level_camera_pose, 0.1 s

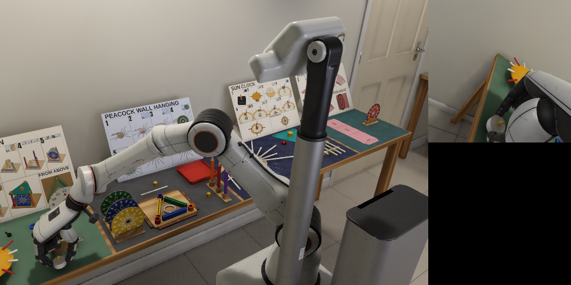R -462 883 827, -1 100 1, -92 0 -40, 16, tips 22 41 176, 21 94 178, 9 61 92, -14 58 82, -31 58 74. Base. Camera 923, 1 48 88, 100 -2 0
R384721457499600501408500460016t500500500i500500500m500500500r500500500l500500500 B500500500

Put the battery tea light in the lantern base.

R391713458500600501409500459000t501510498i501490497m500501498r500501499l500500498
